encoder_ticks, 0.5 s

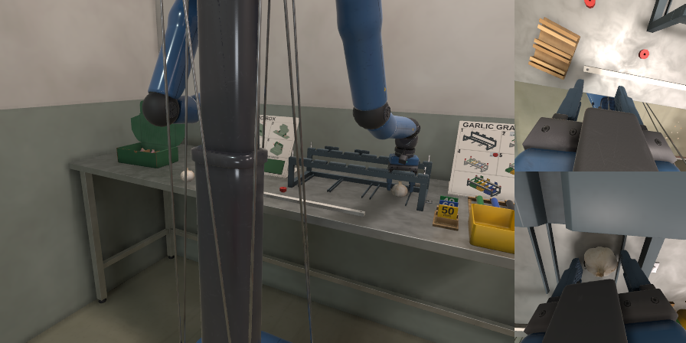R joints 14 19 64 1 -81 -29, 537 -327 33, 4 1 -100, 25 -97 0, 67. L joints -10 -33 138 -2 -93 9, 274 190 166, 21 0 -98, 0 -100 0, 55. Torso joints 821. Base. Camera -789 -438 435, 85 46 -27, 48 -88 1
2209,2264,2771,2060,1130,1723,67,1940,1672,3614,2029,993,2153,55,821,0,0,2048

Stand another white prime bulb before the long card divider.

2209,2267,2762,2060,1136,1723,64,1939,1672,3613,2029,992,2153,55,821,0,0,2048
